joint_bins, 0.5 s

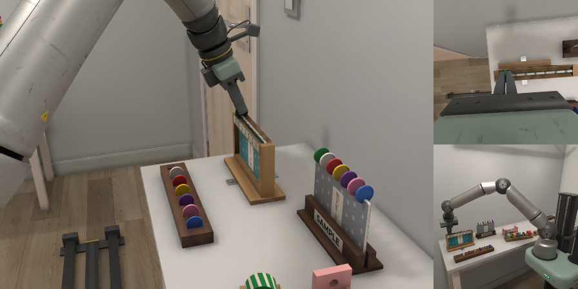R joints 52 43 23 76 -41 56 75, 529 -456 143, 0 -37 -93, -100 0 0, 3. Torso joints 472. Base. Camera -355 -192 473, 89 -21 -41, -24 -97 -4

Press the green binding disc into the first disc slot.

128 126 128 127 130 130 126 0 128 128 128 128
